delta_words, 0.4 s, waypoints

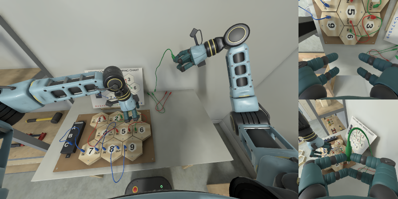R 111 235 425, -81 55 18, 30 14 94, 5, tips 19 -10 108, 19 11 108, -19 5 107, -19 -5 107. L -69 417 279, 22 97 2, -9 0 100, 40, tips 19 28 112, 19 -28 112, -19 -28 112, -19 28 112. Base. Head -5 48. Camera 671, 0 74 67, 100 0 0

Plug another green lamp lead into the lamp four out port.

R right 5 up 89 near 1 tipaway 28 ccw 11 tipleft 10 close 5t500507495i500488491m500490492r500509493 L right 0 close 1t500500500i500500500m500499500r500500500 B500500500
